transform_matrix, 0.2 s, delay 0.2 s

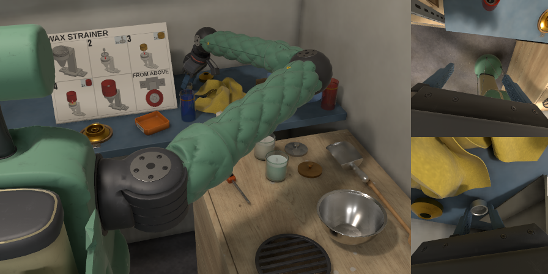R 930 -355 32, 25 36 -90, -82 57 0, 37. L 459 279 301, 0 0 -100, 0 -100 0, 110. Base. Camera -597 -292 829, 82 -7 -56, -10 -99 -4
right matrix: -0.518 -0.819 0.247 0.930 -0.736 0.574 0.359 -0.355 -0.436 0.004 -0.900 0.032; gripper: 0.037
left matrix: 1.000 0.000 -0.002 0.459 0.000 -1.000 0.000 0.279 -0.002 0.000 -1.000 0.301; gripper: 0.110
base: 0.000 0.000 0.000

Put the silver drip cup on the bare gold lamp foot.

right matrix: -0.518 -0.819 0.248 0.925 -0.736 0.574 0.360 -0.357 -0.437 0.004 -0.900 0.052; gripper: 0.027
left matrix: 1.000 0.000 -0.001 0.459 0.000 -1.000 0.000 0.279 -0.001 0.000 -1.000 0.301
